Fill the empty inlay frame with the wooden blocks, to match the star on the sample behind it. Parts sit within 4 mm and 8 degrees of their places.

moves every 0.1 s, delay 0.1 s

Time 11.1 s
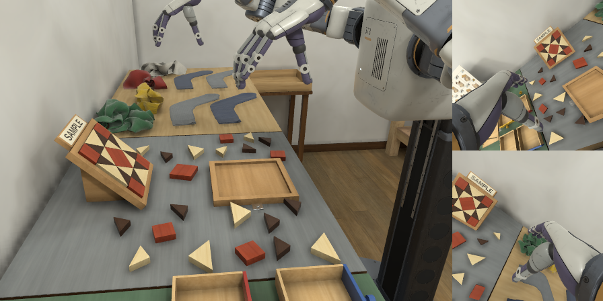C525 R467542515500600500400500491096t515488623i521606624m504606625r487607622l472604602e530525585 L520541407500600500600500509096t515512623i521394624m504394625r487393622l472396602e586531349

hold
Lm500502500
Li498500500m500519499r500511501l500502501
Li496500500m500544485r500542494l502524507
Li495500500m501556462r502564467l506554496
Lm502543456r503552448l507562468
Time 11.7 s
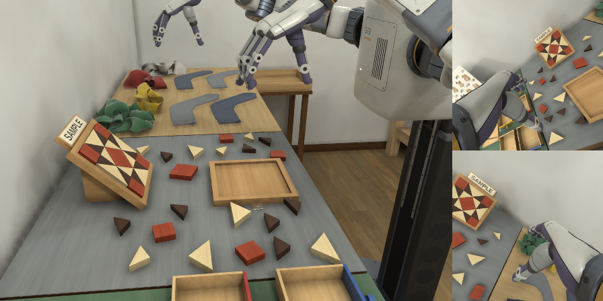C525 R467542515500600500400500491096t515488623i521606624m504606625r487607622l472604602e530525585 L520541407500600500600500509081t515512623i517394624m504437610r488435615l474421609e586531349

Li498500500m502519468r502525453l504539454
Lr501504475l502513465
Lm501501494l501500485
Lm500500495r500500498l501500497
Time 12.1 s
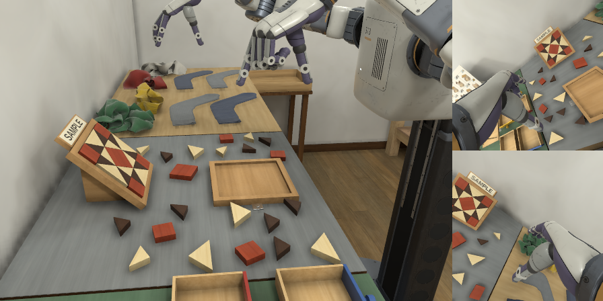C525 R467542515500600500400500491096t515488623i521606624m504606625r487607622l472604602e530525585 L520541407500600500600500509071t515512623i516395624m506456579r490460568l478461565e586531349

Rm500498500 Lr500500498l501500498
Ri498500500m500481499r500489501l500498501 Ll500500498
Ri496500500m500456485r500458494l502476507
Ri495500500m502444462r502436467l506446496 Ll500500498
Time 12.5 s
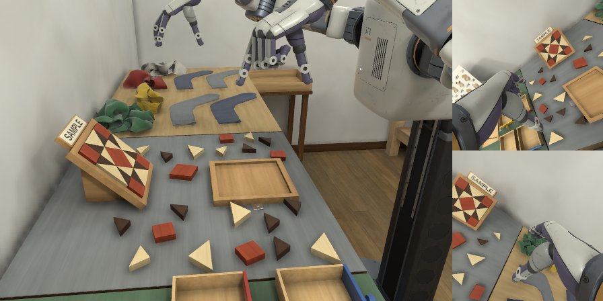C525 R467542515500600500400500491096t515488623i520606624m504595625r487600622l472603603e530525585 L520541407500600500600500509072t515512623i516395624m506456574r490460566l479461562e586531349

Rm502457456r503448447l507438468
Ri498500500m502481468r502477454l504461454
Rr501497475l502488462
Rm500499494r500500493l500501483
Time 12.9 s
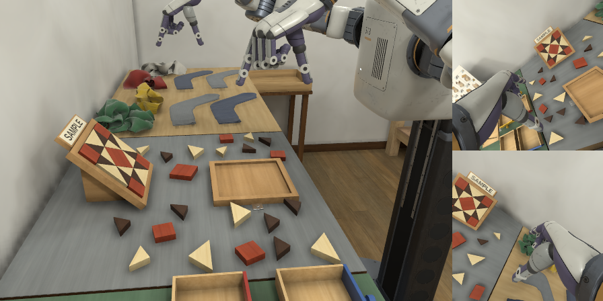C525 R467542515500600500400500491071t515488623i516604624m506544580r490541571l478538570e530525585 L520541407500600500600500509072t515512623i516395624m506456574r490460566l479461560e586531349

Rt500501500i499499500m500500495r500499497l501500495 Lt500499500i500501500
R503505500t500511501i499489501l500500498 L496505499t500488501i500511501
R507514501t500512501 L490513498500499500500
R512527502t500514499i500485496l500500499 L482523498500497500500t500487500i499515496
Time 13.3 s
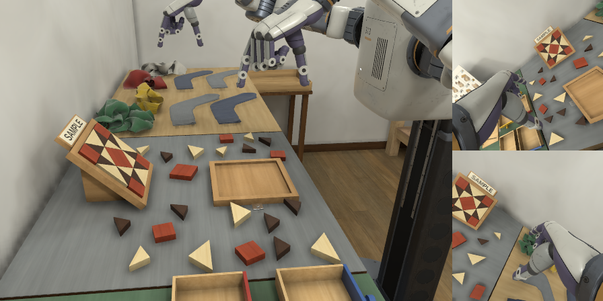C525 R468545515500600500400500490058t515496624i515596625m506544574r490540567l478539560e530526587 L518543407500600500600500510058t515503624i516404625m506456574r490460566l479461560e586532349

R518539502t500512494i500487489 L474532497500496500500t500489494i500514488
R523548502500499500500t500513486i501486483 L467540496500496500500t500487486i500515483
R526554503t500511485i501491487 L463546495500496500500t501488484i501509487
R527556503t500504491i501497493 L462548495500495501500t500495491
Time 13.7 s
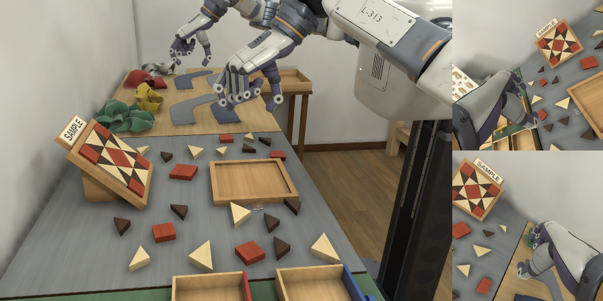C525 R477564516500600500401500490033t516513612i516578609m506544574r490540566l478539560e535535594 L505559405501600500599499516033t516487613i516422609m506456574r490460566l479462560e582538350

R528557503500499499500t500501497i500501500 L461549494500495501500t500498496i500499500
R528557503t500503499i500498500m500500499r500501499l501500499 L461549494500495501500t500496498i501502499m500500499r500499499l500499499e484516508
R528556503500499500500t500502499i499500500m501500500l501500500 L461549494500495501500t500499499i500501500m500501500r500499500e482516510
R527555502t500502500i500497499m500500499r500500499 L460549495499495501500t499499501i500503499m500500499e478516513
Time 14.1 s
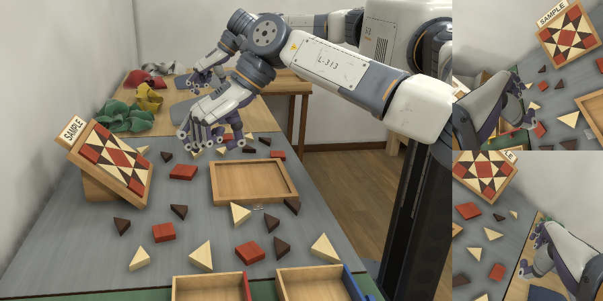C525 R489588518500600500401500489030t516516609i516577608m506544574r490540566l479539559e540545600 L489579403501600501597499523028t516483608i516424607m506457574r490460565l478461560e575545354

R525551502500499500500t500503500i501496498m500500497r500500497l500500498 L461549495499494501500t500500499i499499500m500500501r500500501e476519516
R521545502t500505500i501494498 L462548495500495501500i500499500
R515537502t501500498i500501500m500500501r500500501l500500501 L465545495500495501500
R509527500r500500502l500500502 L472539496500496501500
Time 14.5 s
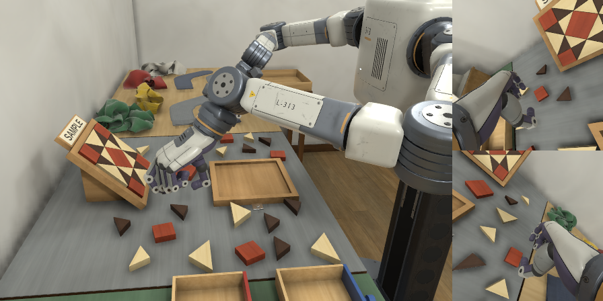C525 R498607518500600500401500488024t516519608i517573607m506544572r490540564l479539558e545553602 L474599401501600500595499530028t516483607i516423608m506457575r490460566l478461559e566553360

R504518500 L480533497500497501500
R501510500t500499499r500500501 L489526498
L495518499
L498509500
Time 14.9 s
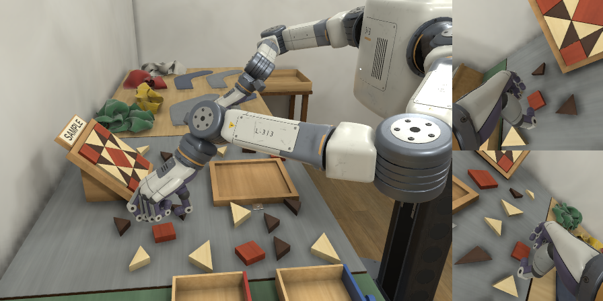C525 R499612518500600500401500488028t516517607i516577608m506544574r490540566l478539560e545556602 L468611400500600500595500532028t516483607i516423608m506457575r490460566l478461559e563558364

hold
hold
hold
hold
R500503500
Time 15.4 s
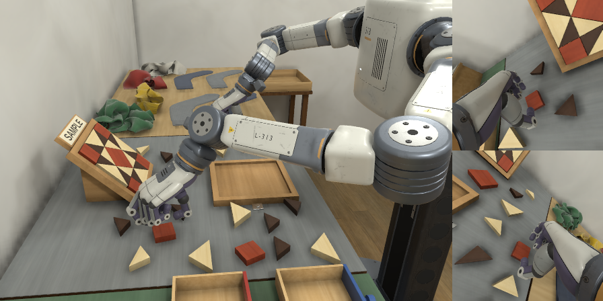C525 R499612518500600500401500488028t516517607i516577608m506544574r490540566l478539560e545556602 L468612400500600500595500532028t516483607i516423608m506457575r490460566l478461559e563558364

R501506500
R501509500
R500510500
R500510500
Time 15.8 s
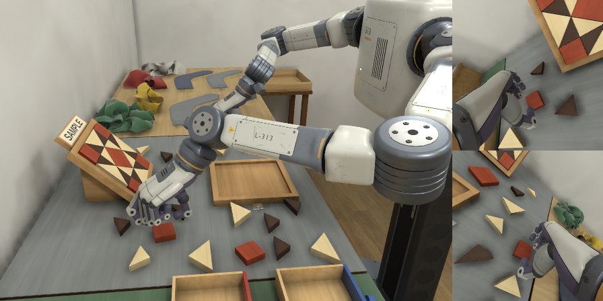C525 R499614518500600500401500488028t516517607i516577608m506544574r490540566l478539560e546557602 L468612400500600500595500532028t516483607i516423608m506457575r490460566l478461559e563558364

R500508500
R500505500
R500503500
R500501500
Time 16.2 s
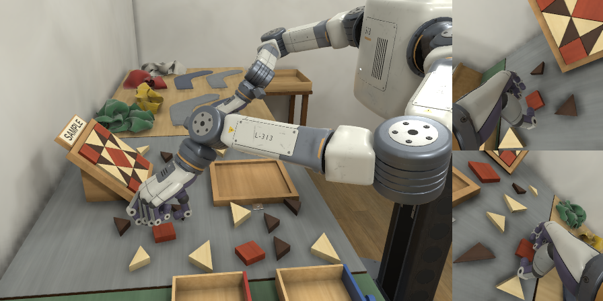C525 R499617518500600500401500488028t516517607i516577608m506544574r490540566l478539560e546558602 L468612400500600500595500532028t516483607i516423608m506457575r490460566l478461559e563558364

hold
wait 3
Rt500505500i500495500
hold
Ri501495500
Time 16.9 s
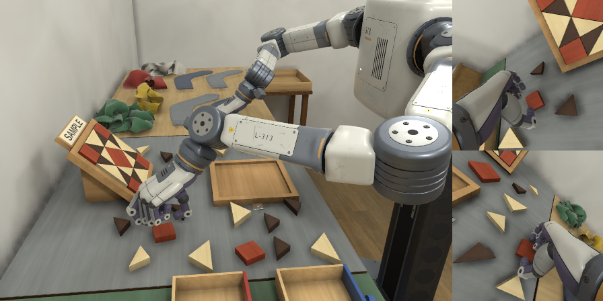C525 R499617518500600500401500488025t516519607i516574608m506544574r490540566l478539560e546558602 L468612400500600500595500532028t516483607i516423608m506457575r490460566l478461559e563558364

Rt501503500i501495500
Rt500498500i500499500
Rt500501499i500497499m500500499r500500499l500500499
Rt500504498i501495497m500500497r500500497l501500497
Rt500505499i501494498
R500495499t500506499i501492498m500500497r500500497
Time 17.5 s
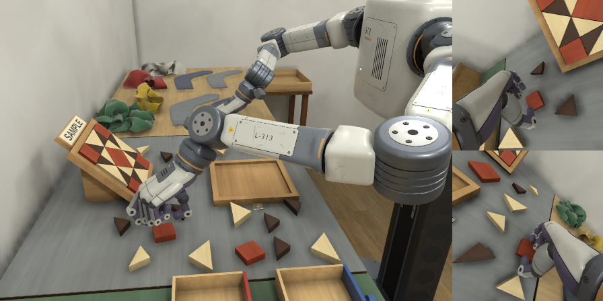C525 R499617518500600500401500488022t517520607i517572607m506544572r490540564l479539558e546558602 L468612400500600500595500532028t516483607i516423608m506457575r490460566l478461559e563558364

R500487499t500506498m500500497r500500497l501501497
R500478492m500500497
R499472478m500500497r500500497
R499476461m500500497r500500497l500500498
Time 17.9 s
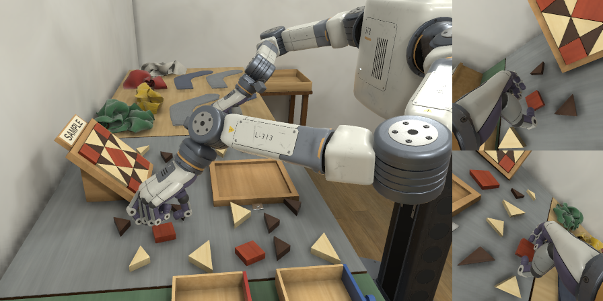C525 R499609514500600500401500488022t517520607i517571608m506544568r490540561l479540555e542556599 L468611400500600500595500532028t516483607i516423608m506457575r490460566l478461559e563558364

R498486447
R498496440500501500500m500500497r500501497l500500498
R498499438
R498500441500501500500
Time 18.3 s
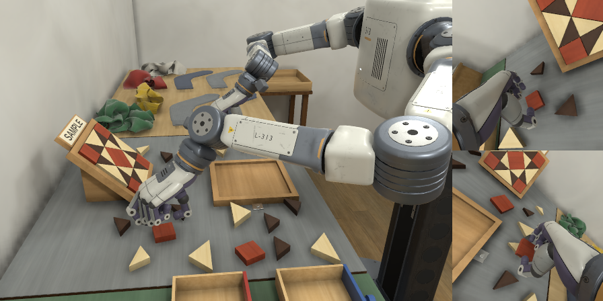C525 R498606494500600500401500488022t517520607i517571608m506544565r490540558l479540553e531558584 L468612400500600500595500532028t516483607i516423608m506457575r490460566l478461559e563558364

R498500445m500501498r499501499l500501499
R499502452
R500504461
R500506473r500502499l500501499
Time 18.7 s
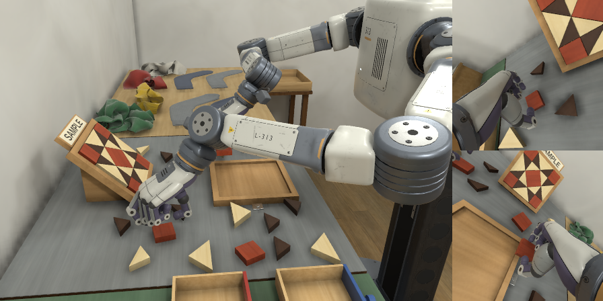C525 R497607470500600500401500489023t517520607i517571608m506545563r490541557l478541552e522561557 L468612400500600500595500532028t516483607i516423608m506457575r490460566l478461559e563558364

R500508486
R500508495
hold
R500500500499501500500
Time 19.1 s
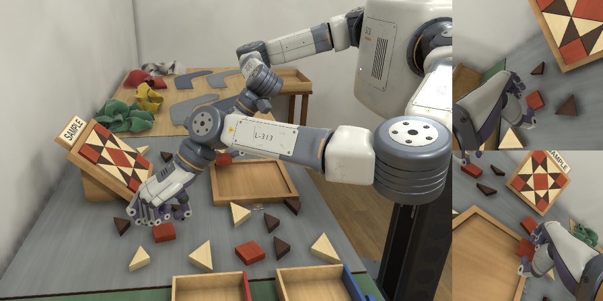C525 R497609466500600500401500489023t517520607i517571608m506545563r490543556l478542551e521562553 L468612400500600500595500532028t516483607i516423608m506457575r490460566l478461559e563558364

hold
hold
hold
R500502500 L501503501
R500504499 L501507501
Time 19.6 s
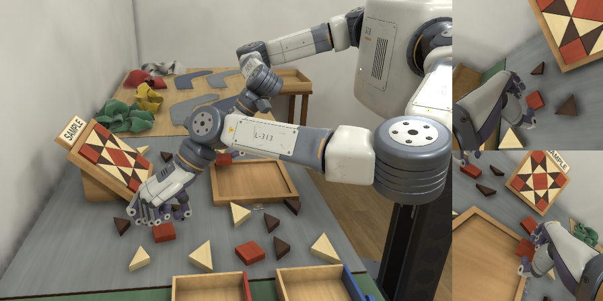C525 R498609466500600499400500490023t517520607i517571608m506545563r490543556l478542551e522562553 L468612400500600500595500532028t516483607i516423608m506457575r490460566l478461559e563559364

R500505499499500500500 L501510501
R499505500 L500511500
R500508501 L500511500
R500510500 L500509500
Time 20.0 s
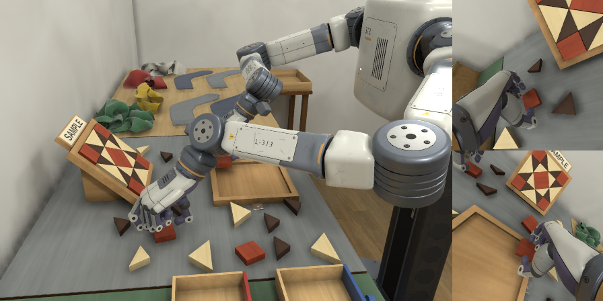C525 R497612466500600498400500490023t517520607i517571608m506545563r490543556l478542551e522564553 L468616400500600500595500532028t516483607i516423608m506457575r490460566l478461559e563560365

R500509500 L500505500
R500507500 L500502500
R499504501 Le498496500
hold
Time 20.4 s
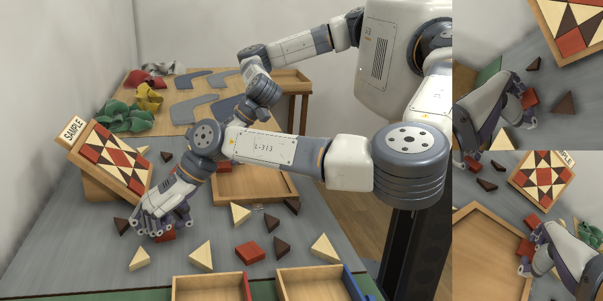C525 R497615466500600499400500490023t517520607i517571608m506545563r490543556l478542551e522565553 L468618400500600500595500532028t516483607i516423608m506457575r490460566l478461559e563561365

hold
L500501500500500499500
hold
L500500500
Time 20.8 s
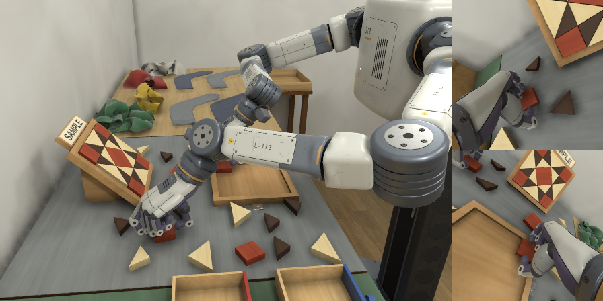C525 R497615466500600499400500490023t517520607i517571608m506545563r490543556l478542551e523565554 L468618400501600500595499532028t516483607i516423608m506457575r490460566l478461559e562560365

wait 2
Rt500503499i501496498 Lt501494499i500505500
Rt500499500i500499500
Rt500498500i500502500 L500499500i501505500
Rt499496500i499505500 Li501505500
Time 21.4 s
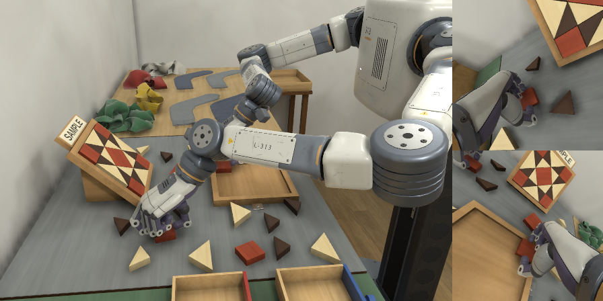C525 R497615466500600499400500490023t517520607i517571608m506545563r490543556l478542551e523565554 L468618400501600500595499532022t516479606i516427608m506457575r490460566l478461559e562560365

Rt499496500i499506500m500500501r500499501l500500501 Lt500501500i501502499m500500499
Rt499498500m500499505r500497503l500498504 Lt500498499i501504498m500500497r500500498l501500498
Rm500500506r500498506l500499503 Lt500495499i500505498r500500497
Rm500500506r500500505l501498505 Lm500500497l501500497
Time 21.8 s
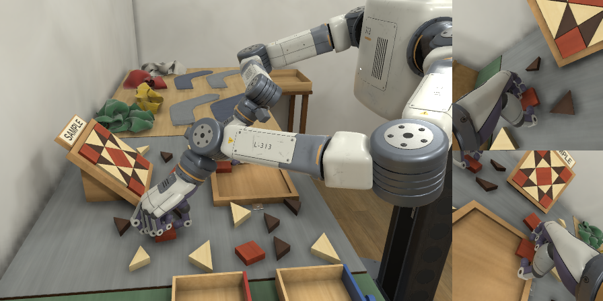C525 R497615466500600499400500490029t516516607i516577608m506544566r490541558l478541553e523565554 L468618400501600500595499532022t517480607i517428607m506456573r490460565l479461558e562560365

R499495501m500500506r500500503l500500503 L500495500t500493498i500507498m500500497r500500497
R498485502i500500499m500499505r500500502l500500503 L500485501i501507498m500500497r500500497l500500498
R491480513500497500500m500499504r500500502l500500502 L508476509500501500500m500500497l500500498
R480482530501493500500r500500502 L521473523500504500500m500500497r500500497l500500498
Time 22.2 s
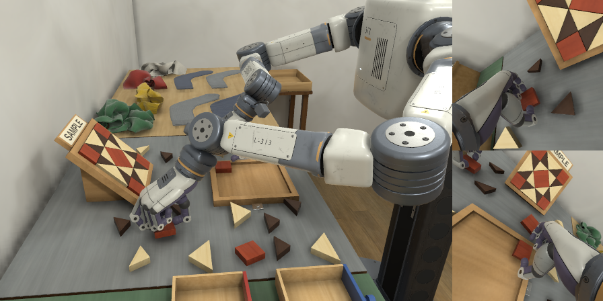C525 R496611467500600498401500490029t516516607i516577608m506544573r490541562l478540557e522563554 L468614401500600500595500532022t517479607i517428608m506456569r490460561l479460556e562559365

R470487545501491500500r500500502l501500501 L533478536500507500500
R466494551500489500500r500500502l501500501 L541488546500509500500m500500497r500499497l500499498
R469501547500490500500 L544498549500509500500
R474507538500492500500r500499501 L544501548500509500500m500500497r500499498l500499498e500503501
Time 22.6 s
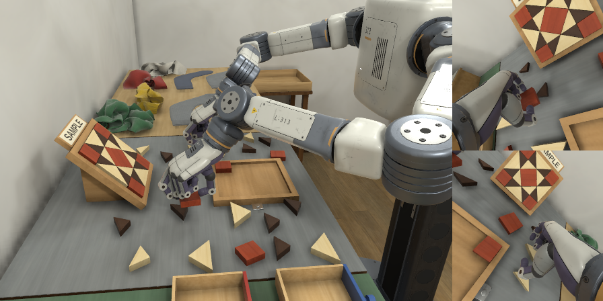C525 R483607488500600500403500475029t516516607i516577607m506543574r490541565l479540559e526556576 L485606419500600500598501521022t517479607i517428608m506456565r490459558l479460553e566558362

R482510526500494500500r500499501l500499501 L539503543500508499500e497504503
R491512514 L532504535500507499500m500499498r499499499l500499498e496505504
R497510505500499500500 L523507526500505499500
L513509515500503499500
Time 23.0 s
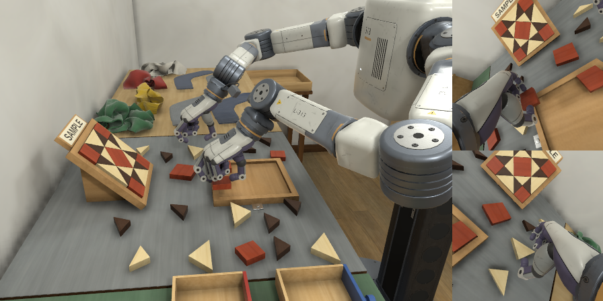C525 R478611495500600500405500469029t516516607i516577607m506543574r490540566l479539560e529556581 L499608434500600499599500511022t517479607i517428608m506456563r490458557l478459551e564560363

L506508506r500499499
L502505502501501500500
hold
hold
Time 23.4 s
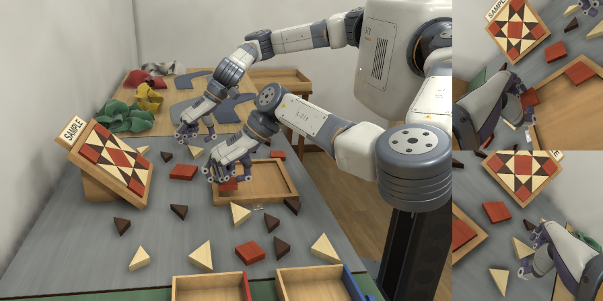C525 R478612495500600500405500469029t516516607i516577607m506543574r490540566l479539560e529556581 L500610435500600500600500510023t517479607i517428608m506455563r490458556l478458551e565561364

hold
hold
R500503500 L500500499504500500500
R500506500501500500500 L501501499507500500500
R501509500 L502503499506499500500
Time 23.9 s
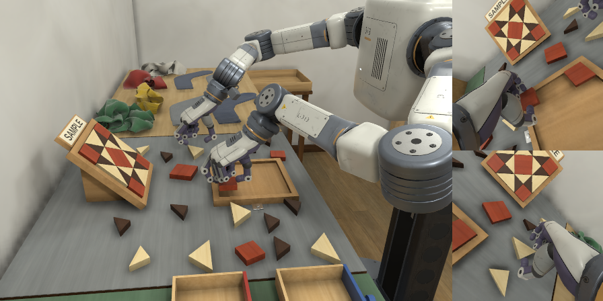C525 R478613495500600500405500469029t516516607i516577607m506543574r490540566l479539560e529557581 L500610435500600505600500510023t517479607i517428608m506455563r490458556l478458551e567561362

R501510500 L501505500504500500500
R500511500 L500508500
R500509500 L500510500
R500505500 L500509500
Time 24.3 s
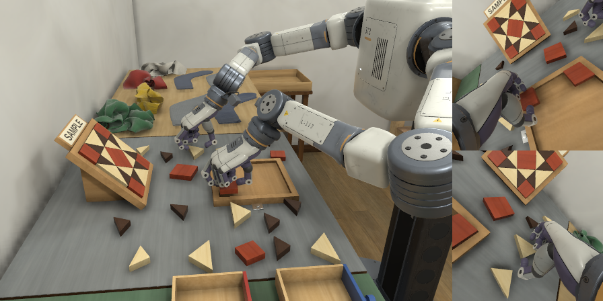C525 R478617495500600501405501469029t516516607i516577607m506543574r490540566l479539560e530559581 L500613435500600508600499510023t517479607i517428608m506455563r490458556l478458551e568563362

R500502500 L499507499
R500501500
L499501499
hold
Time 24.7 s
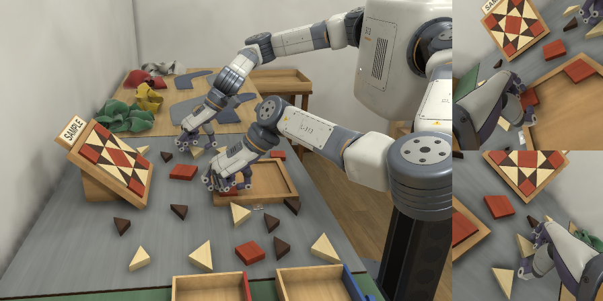C525 R478618495500600501405500469029t516516607i516577607m506543574r490540566l479539560e530559581 L500615435500600508600499510023t517479607i517428608m506455563r490458556l478458551e569563362

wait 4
Rt501506499i500495500 Lt500496499i500504499
R500500499 Lt500501500i500501500
Ri501495500 Lt500502500i500498500
Ri501495500 Lt499504500i499495500
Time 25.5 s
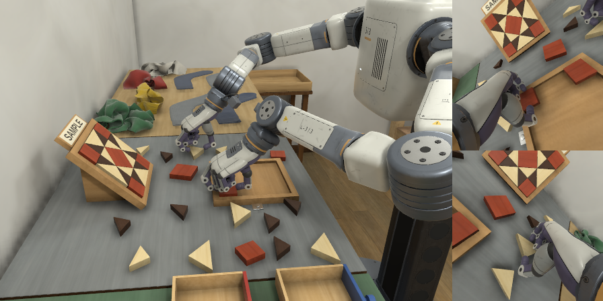C525 R478618495500600501405500469022t516521606i517573607m506543574r490540566l479539560e530559580 L500615435500600508600499510023t517480607i517428608m506455563r490458556l478458551e569563362

Rt500497500i500499500 Lm500500501r500500501l500500501
Rt500500499i500498499m500500499r500500499l500500499 Lm500501505r500500503l500501504
Rt500504499i500496498m500500497r500500497l501500497 Lt500501500i500499500m500502507r500501504l501503504
Rt500506499i501494498 Lm500501507r500502507l500501504
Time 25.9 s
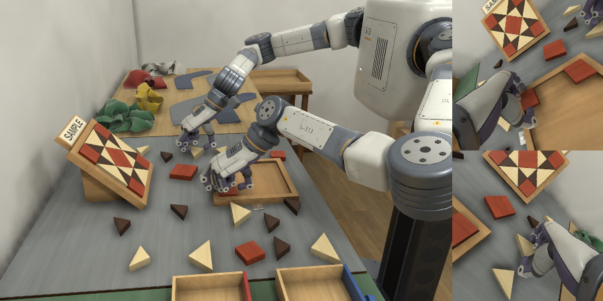C525 R478618495500600501405500469022t517520606i517572607m506543573r490540565l479539559e530559580 L500615435500600508600499510028t516483607i516423608m506457567r490458559l478460554e569563362

Rm500500497r500500497 Lm500500506l500500502
Rt500506498i501493498m500500497r500500497l501501497 Lm500499504r500500503l500500502
R500495500m500500497 L500496500r500500502
R500485500m500500497r500500497 L500488499m500500502r500500502l501500502
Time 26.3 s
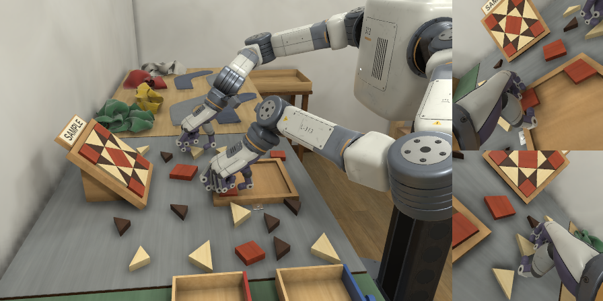C525 R478617495500600501405501469022t517521606i517572608m506543569r490540561l479540555e530559580 L500615435500600508600499510029t516484607i516423608m506456573r490459564l478460556e569563362

R505476489500501500500m500500497r500500497l500500498 L502481490499506500500m500500501
R514472471500504500500 L506479475498516500500l500500502
R521477455500506500500m500500497r500501497l500500498 L509483461498525500500
R525488448500507500500e484506454 L510491452499531500500e546468472
